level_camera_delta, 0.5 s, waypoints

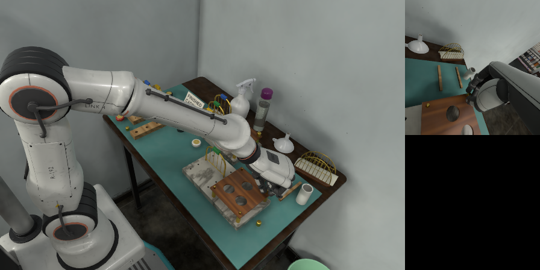R 241 699 505, 7 100 -1, 100 -7 -2, 3, tips 21 53 176, 34 81 179, 9 75 177, -15 61 79, -31 59 72. Base. Camera 808, 3 69 73, 100 -5 0

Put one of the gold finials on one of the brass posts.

R503494500500500500506t500496500i500503500m500503500r500500500l501500500 B500500500
